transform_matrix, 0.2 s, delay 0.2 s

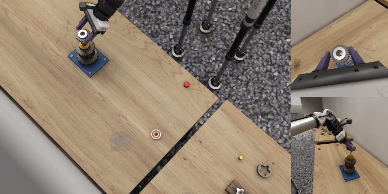R 770 -244 233, 64 -24 -73, -36 -93 0, 59. Base. Camera 1119 390 1528, -24 -20 -95, -69 72 2
matrix: 0.680 -0.363 0.637 0.770 -0.268 -0.932 -0.245 -0.244 0.682 -0.004 -0.731 0.233; gripper: 0.059
base: 0.000 0.000 0.000

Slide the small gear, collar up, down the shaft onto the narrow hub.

matrix: 0.679 -0.364 0.638 0.770 -0.268 -0.931 -0.246 -0.249 0.684 -0.004 -0.729 0.226; gripper: 0.048
